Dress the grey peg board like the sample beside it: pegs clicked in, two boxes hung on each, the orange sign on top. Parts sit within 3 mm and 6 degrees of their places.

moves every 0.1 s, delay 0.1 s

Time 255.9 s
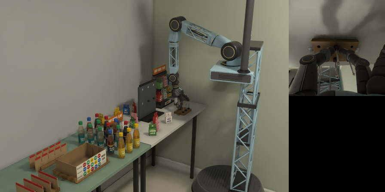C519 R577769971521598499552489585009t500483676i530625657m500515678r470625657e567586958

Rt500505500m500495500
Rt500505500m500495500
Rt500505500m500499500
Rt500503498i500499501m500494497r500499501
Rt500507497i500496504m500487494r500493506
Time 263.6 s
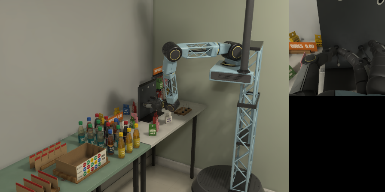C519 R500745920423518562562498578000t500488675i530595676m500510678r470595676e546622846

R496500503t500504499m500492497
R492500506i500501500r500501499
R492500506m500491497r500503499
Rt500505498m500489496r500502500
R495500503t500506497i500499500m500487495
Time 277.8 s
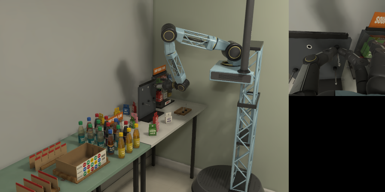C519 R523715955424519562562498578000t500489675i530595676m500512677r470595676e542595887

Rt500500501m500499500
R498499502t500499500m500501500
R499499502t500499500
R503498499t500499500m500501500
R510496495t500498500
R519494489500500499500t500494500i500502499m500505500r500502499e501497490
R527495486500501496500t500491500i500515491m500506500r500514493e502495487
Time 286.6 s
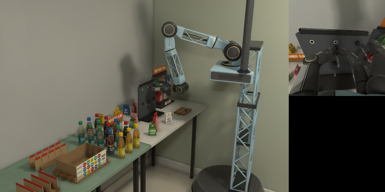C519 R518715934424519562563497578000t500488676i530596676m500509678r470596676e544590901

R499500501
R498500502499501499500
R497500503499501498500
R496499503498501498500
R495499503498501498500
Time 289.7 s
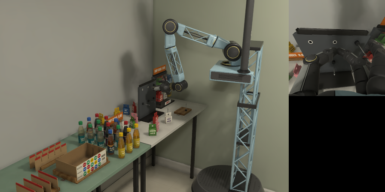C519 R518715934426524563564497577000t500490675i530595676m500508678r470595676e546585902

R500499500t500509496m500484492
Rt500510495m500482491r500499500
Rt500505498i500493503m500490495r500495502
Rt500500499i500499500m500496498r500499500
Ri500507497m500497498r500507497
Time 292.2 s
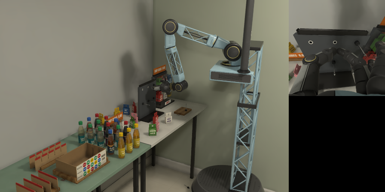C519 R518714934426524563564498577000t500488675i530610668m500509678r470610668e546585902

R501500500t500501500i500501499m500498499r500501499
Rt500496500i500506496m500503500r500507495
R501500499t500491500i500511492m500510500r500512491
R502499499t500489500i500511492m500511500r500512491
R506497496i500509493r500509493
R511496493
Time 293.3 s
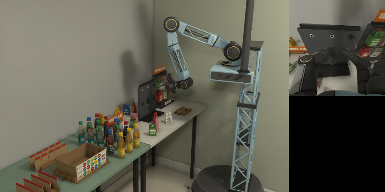C519 R531713930429536561564495577020t500478676i530625657m500520678r470625657e549578904

R518511510491500483500
R519511511490500483500
R518511511490500483500
R518511512490500482500
R518512512489501482500e524470519
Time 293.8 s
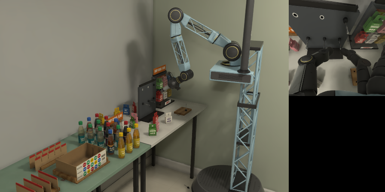C519 R541720936445565552561489578019t500478676i530625657m500519678r470625657e559563915

R519512512489501483500e523473518
R519513512489500483500
R520514513489500483500
R521514514488501483500
R523516513488501484500
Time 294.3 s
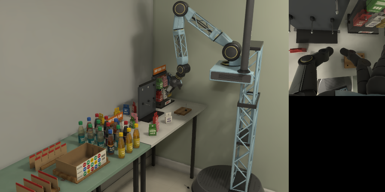C519 R552728942468587538559487580018t500478676i530625657m500519678r470625657e570553925

R524517515488500484500
R526519516488500484500
R527520518487500484500
R530523519487500484500
R533525521488500485500
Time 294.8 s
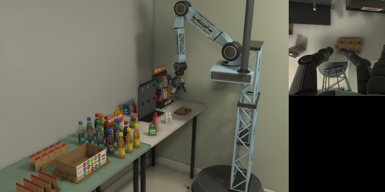C519 R565738949492598519556489582018t500478676i530625657m500519678r470625657e572554933

R536527522489500485500
R538529522491500486500
R536530521493500487500
R531532518494500489500
R521532512496500493500
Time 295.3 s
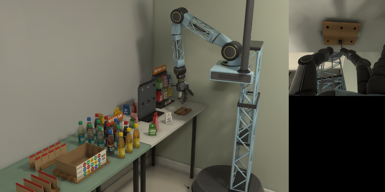C519 R586755961518598500553490584018t500478676i530625657m500519678r470625657e566572946

R512532507499500496500
R505528503500500498500
R501522500
R499514500
R500507500
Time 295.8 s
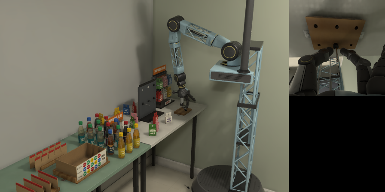C519 R590768963522597498552489584018t500478676i530625657m500519678r470625657e562586951

R500503500
hold
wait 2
Rt500504500m500497500
R499501500t500505500m500495500
Rt500505500m500495500
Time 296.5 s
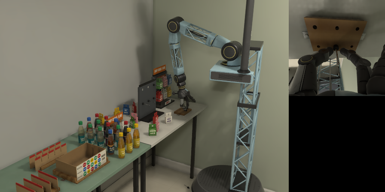C519 R590769963522598499553489584016t500480676i530625657m500518678r470625657e561587951

Rt500505500m500495500
Rt500505500m500495500
Rt500500499m500495500
Rt500501500m500499500
Rt500505498i500498502m500494497r500499501
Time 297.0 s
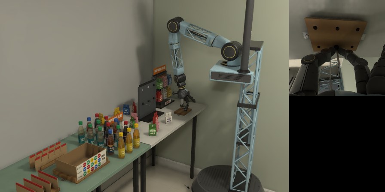C519 R589769962522598499553489584006t500484676i530625657m500512679r470625657e561587951

Rt500506498i500494505m500493497r500496503
Rt500506498i500493506r500495504
Ri500494505m500493497r500495504
Rt500506498i500493505m500491496r500492506
Rt500506498i500493505m500490496r500492506
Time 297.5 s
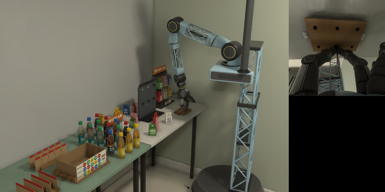C519 R589769963522598499553489584002t500486675i530618663m500511678r470619661e561587951

R501496500t500507497i500493505m500489495r500492506
R500492500t500508497i500492505m500488495r500492505
R498484499501500501500i500493505m500487495r500492505
R495477497502500503500i500493504r500492505
R489473493505500507500t500505498i500493504m500492497r500492505
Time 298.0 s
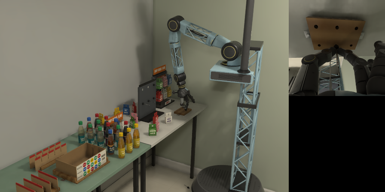C519 R589764962521598499553489584000t500486675i530607670m500510677r470607670e563581949

R483474490507500511500t500504498i500495502m500494497r500493504
R478477487508500514500t500505498i500495502m500493497
R475480487509500515500i500496502e519479509
R474481486510500515500t500506498i500496502m500491496r500497501e514485507
R474481485510500516500t500507497m500489495e512490507
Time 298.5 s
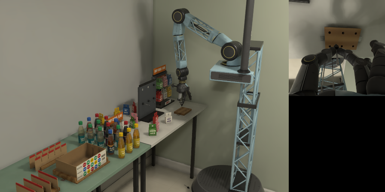C519 R578752957499599514555489583001t500486675i530598674m500510678r470599675e572567951

R474481486510500516500t500508497i500497501m500488494r500497501e508494506
R475481487510500517500t500509496m500486493r500498501e502499502
R474482486510500517500t500510496m500485493e496503498
R474483485510500516500e492508495
R474482486510500516500e488511491
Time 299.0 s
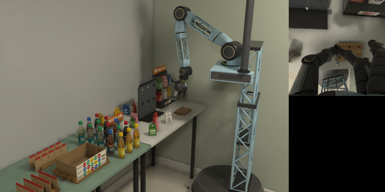C519 R564742951474592530558490581000t500486675i530595676m500510677r470595676e573566951

R474482486510500516500
R474483486510500517500
R474484486511500517500
R474484486511500516500
R473483486511500516500
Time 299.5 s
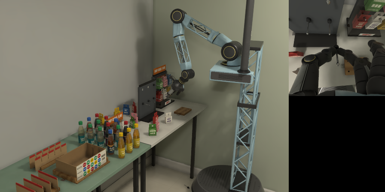C519 R548731943448571547561492579000t500487675i530595676m500510677r470595676e563574942

R473483486511500517500
R473484487511500517500
R473484487510500517500
R473484487510500516500
R473485487511500516500
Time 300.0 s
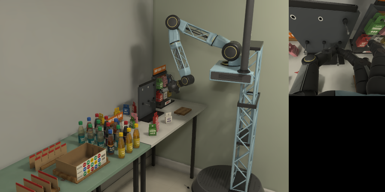C519 R534721936431544558562496578000t500487675i530595676m500510677r470595676e553585930

R473486489510500515500
R474491495508500512500
R476495501506500509500t500508497m500487495r500499500
R482499505t500509496m500486493
R487501505501500502500t500508497i500499501m500487494
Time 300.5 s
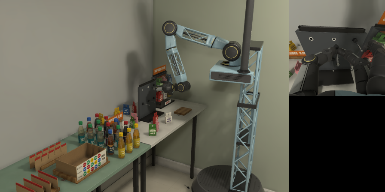C519 R520715933424520562563498577000t500487675i530595676m500510677r470594676e548593923

R494501504t500505498m500492496
Rt500504499i500501500m500494498r500501500
Ri500502499r500503499
Ri500503499r500503499
Ri500503499m500493497
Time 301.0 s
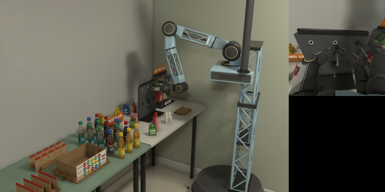C519 R518715934424519562563498577001t500486676i530597675m500510678r470596676e548593924

hold
R499501500500499500500
R498501501
R497501502501498501500i500500499r500502499
R497500503501498502500
R497501503500498501500
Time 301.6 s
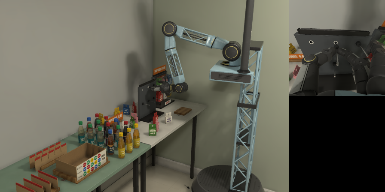C519 R517715935423518561562498579001t500486676i530598675m500510678r470598675e547594924

R497501502500498501500
R497500502
R496500503
R495500503
R496500503
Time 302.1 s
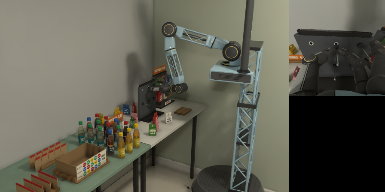C519 R515716936421517559560498580001t500486676i530598674m500510678r470598675e547594924

R495500503
R494500503t500505498
R495500503t500506497i500498501m500491496r500498501
Rt500507497m500489495
Rt500507497i500497502m500487495r500497501
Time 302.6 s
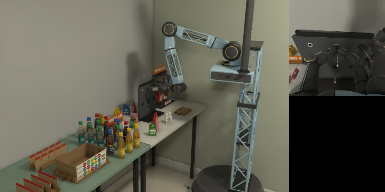C519 R513716937421517559560498580001t500487675i530598674m500511677r470598675e548594925

Rt500508497m500485494
Rt500509496m500484493
R497500502r500499500
R496500503i500499500
R495500503
R493500504
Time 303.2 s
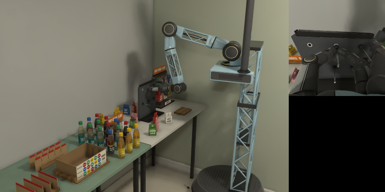C519 R513716938421517559560498580000t500487675i530594676m500511677r470594676e548594925

R493500504
R492500504
R491500505
R490500506
R490500506
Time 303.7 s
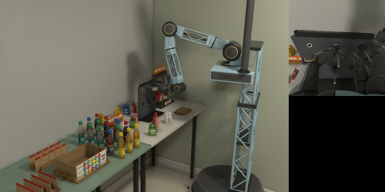C519 R512716938422517560560498580000t500488675i530594676m500511677r470594676e548593925

R490500506
R490500506
R489500507
R488500508
R487500508
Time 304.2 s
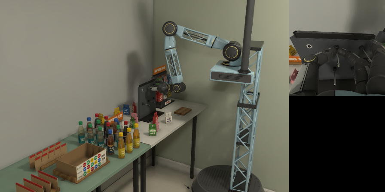C519 R512716938422518560560498580000t500488674i530594676m500511676r470594676e548593925

R486501509
R498501501
hold
hold
hold
